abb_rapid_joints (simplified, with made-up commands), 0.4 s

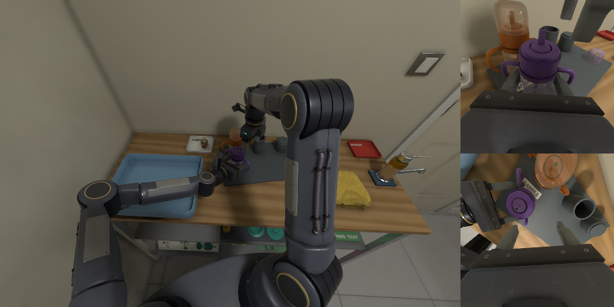R joints -18 36 -32 83 -2 62 137, 526 -275 157, 0 0 -100, 58 -82 0, 81. L joints 8 90 53 94 5 -33 91, 540 -221 65, 57 -75 -32, -80 -60 0, 67. Torso joints 535. Base. Camera 48 -25 707, 63 -21 -75, -31 -95 0
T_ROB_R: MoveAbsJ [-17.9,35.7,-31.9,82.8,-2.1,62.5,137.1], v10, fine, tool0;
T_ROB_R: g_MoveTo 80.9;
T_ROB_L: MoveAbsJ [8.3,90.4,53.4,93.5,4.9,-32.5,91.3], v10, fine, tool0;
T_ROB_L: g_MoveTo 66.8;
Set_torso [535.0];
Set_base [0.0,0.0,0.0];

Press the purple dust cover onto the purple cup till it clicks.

T_ROB_R: MoveAbsJ [-8.5,30.6,-33.2,83.7,-2.9,62.8,125.9], v300, fine, tool0;
T_ROB_R: g_MoveTo 80.7;
T_ROB_L: g_MoveTo 61.0;
